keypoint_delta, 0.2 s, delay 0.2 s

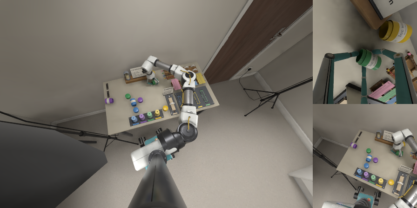R -27 988 634, 19 98 11, 83 -22 51, 52, tips 0 -28 198, 31 15 199, -31 14 199. Camera 1016, 0 93 36, 100 0 0

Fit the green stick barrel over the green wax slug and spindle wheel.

R502471496489501493497504500t500495502i498504501m502504501
